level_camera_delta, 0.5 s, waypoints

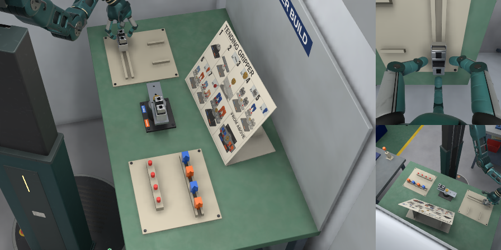R -229 1472 1573, 0 100 1, -96 0 29, 52, tips 0 -34 152, 30 17 153, -30 17 153. Base. Camera 1548, 2 80 60, 100 -2 0

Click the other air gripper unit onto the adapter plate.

R500529499500500500499i500500500m499500500 B500500500
